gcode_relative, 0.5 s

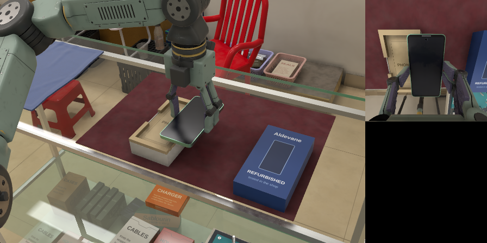R 605 -212 987, 0 0 -100, -3 -100 0, 74. Camera 29 -542 1498, 67 41 -62, 48 -87 -6

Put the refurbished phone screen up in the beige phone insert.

G91 G1 X0.3 Y49.2 Z-5.5 A-3.5 B1.4 C0.5 S64.4
